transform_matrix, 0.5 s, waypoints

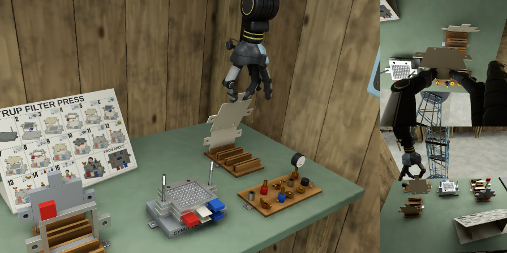R 747 203 1159, 11 4 -99, 40 -92 0, 25, tips 0 -26 175, 30 108 170, 0 22 177, -30 98 175. Base. Camera -208 553 1481, 90 -18 -40, -17 -98 6
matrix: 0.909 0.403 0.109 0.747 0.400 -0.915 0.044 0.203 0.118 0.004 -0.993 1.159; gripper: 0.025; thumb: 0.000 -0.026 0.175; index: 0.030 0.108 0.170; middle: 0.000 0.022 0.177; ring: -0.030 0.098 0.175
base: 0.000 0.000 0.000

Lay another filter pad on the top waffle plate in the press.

matrix: 0.716 0.397 0.575 0.563 0.314 -0.918 0.242 0.255 0.624 0.008 -0.782 1.123; gripper: 0.010; thumb: 0.000 -0.001 0.165; middle: 0.000 -0.015 0.158; ring: -0.030 0.098 0.176
